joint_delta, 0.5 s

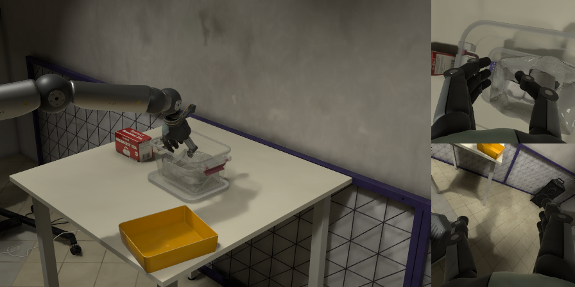R joints 52 47 -41 109 -62 15 123, 536 -43 941, 11 88 -46, 91 10 41, 126, tips 0 -75 145, 23 74 147, 0 74 147, -23 74 147. L joints -59 107 -30 28 -29 44 -96, 154 1012 848, -25 43 -87, 97 13 -22, 43, tips 0 31 145, 23 -30 147, 0 -30 147, -23 -30 147. Torso joints 602. Camera 1451 -94 1591, -66 64 -39, 70 72 0

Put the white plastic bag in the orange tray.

R499500500500501500499500 L441501489520597493602501t500501500i500500500m500501500r500501500
